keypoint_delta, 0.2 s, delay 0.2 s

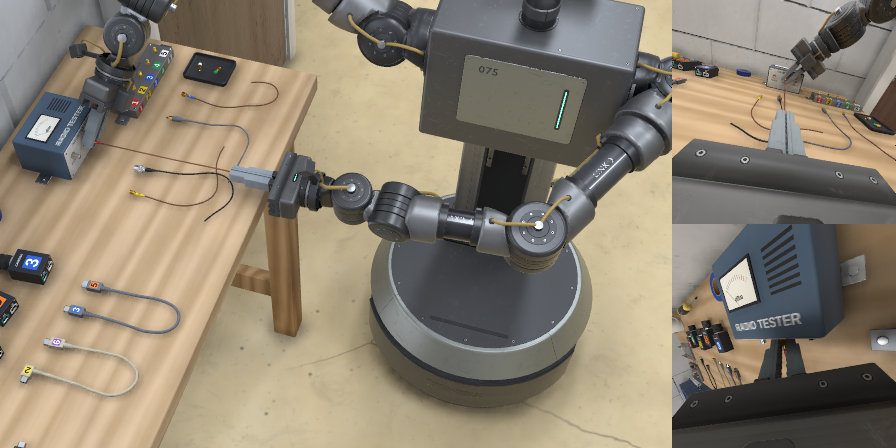R -435 1309 1173, -39 80 -46, 23 57 79, 8. L -167 1310 1092, -96 1 27, 27 1 96, 0. Camera 1358, 0 80 60, 100 0 0

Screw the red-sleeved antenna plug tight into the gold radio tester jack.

R506511513492478481489479469 L500501500501499503499499495
